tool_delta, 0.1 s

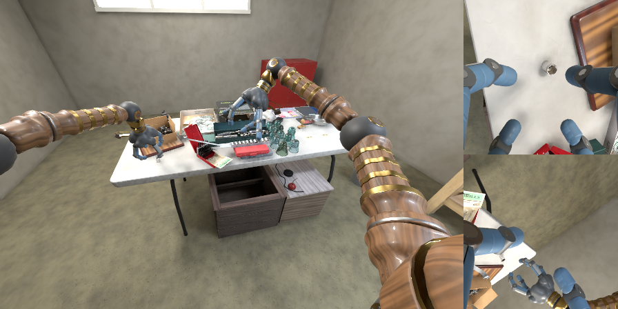R 27 355 690, -56 76 -33, -67 -65 -36, 58, tips 0 -41 179, 144 0 160, 0 37 179, -144 0 160. L -433 541 764, -8 93 36, -83 -26 49, 84, tips 0 53 179, 51 0 178, 0 -51 178, -51 0 178. Camera 670, 0 60 80, 100 0 0

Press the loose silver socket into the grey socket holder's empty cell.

R486515505492500497492t500502500i502500498m500499500r498500498 L493511544499500500501t500500500i502500500m500498500r498500500
